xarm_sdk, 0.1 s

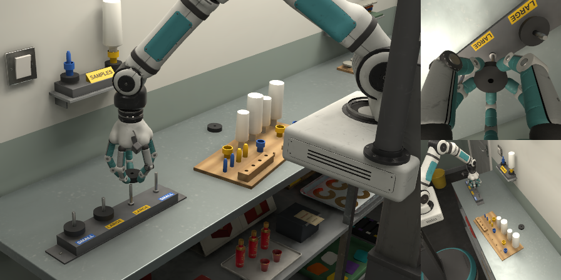R 530 317 119, 0 0 -100, 100 1 0, 43, tips 0 -29 146, 25 -8 146, 16 24 146, -17 24 146, -27 -9 146. Base. Camera -490 1265 865, 57 -70 -42, -76 -64 4
arm.set_servo_cartesian([529.8, 316.8, 119.0, -179.9, 0.3, 90.3])
arm.set_gripper_position(229)
arm.move_thumb(0.0, -28.8, 146.1)
arm.move_index(25.5, -8.2, 146.1)
arm.move_middle(16.1, 24.5, 145.8)
arm.move_ring(-17.2, 24.4, 145.5)
arm.move_little(-27.1, -9.0, 145.6)
base.move(0.0, 0.0, 0.0)

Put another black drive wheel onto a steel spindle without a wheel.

arm.set_servo_cartesian([532.7, 320.6, 110.7, -180.2, 0.0, 90.3])
arm.set_gripper_position(148)
arm.move_thumb(0.0, -7.7, 135.1)
arm.move_index(-3.3, 1.2, 129.4)
arm.move_middle(1.1, -1.5, 129.8)
arm.move_ring(-2.2, 1.4, 130.5)
arm.move_little(-1.0, 1.0, 130.6)
